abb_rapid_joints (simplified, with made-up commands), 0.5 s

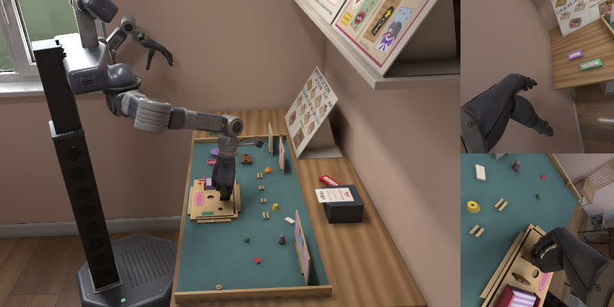R joints 82 98 -113 96 86 -86 128, 327 -467 873, -1 34 -94, -47 -83 -29, 1, tips 15 38 125, 24 54 126, 6 55 125, -10 42 57, -21 41 52. L joints 91 77 -48 119 83 -99 19, 367 367 1091, 0 0 -100, -100 0 0, 96, tips 15 12 123, 21 -106 124, 4 -106 125, -13 -107 122, -28 -104 102. Torso joints 559. Base. Camera -133 -1566 1697, 35 80 -49, 90 -42 -4
T_ROB_R: MoveAbsJ [82.1,97.9,-113.5,95.6,86.1,-85.5,127.6], v10, fine, tool0;
T_ROB_R: g_MoveTo 1.1;
T_ROB_R: Set_thumb [14.8,38.1,124.6];
T_ROB_R: Set_index [23.9,53.7,125.6];
T_ROB_R: Set_middle [5.8,54.7,125.4];
T_ROB_R: Set_ring [-10.3,41.5,57.4];
T_ROB_R: Set_little [-21.4,41.2,52.3];
T_ROB_L: MoveAbsJ [90.5,76.6,-48.1,118.7,82.9,-98.6,19.3], v10, fine, tool0;
T_ROB_L: g_MoveTo 96.0;
T_ROB_L: Set_thumb [15.1,12.0,123.1];
T_ROB_L: Set_index [21.1,-105.7,124.2];
T_ROB_L: Set_middle [4.0,-106.2,125.3];
T_ROB_L: Set_ring [-12.5,-106.9,121.5];
T_ROB_L: Set_little [-28.1,-104.4,102.2];
Set_torso [558.6];
Set_base [0.0,0.0,0.0];

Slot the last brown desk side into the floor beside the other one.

T_ROB_R: MoveAbsJ [75.0,98.6,-116.4,96.8,82.2,-90.2,135.7], v60, fine, tool0;
T_ROB_R: g_MoveTo 0.0;
T_ROB_R: Set_thumb [14.7,45.1,122.5];
T_ROB_R: Set_index [22.9,49.3,124.0];
T_ROB_R: Set_middle [5.6,51.6,124.1];
T_ROB_R: Set_ring [-10.3,42.5,57.4];
T_ROB_R: Set_little [-21.0,40.8,52.9];
Set_base [-0.1,-0.1,0.0];
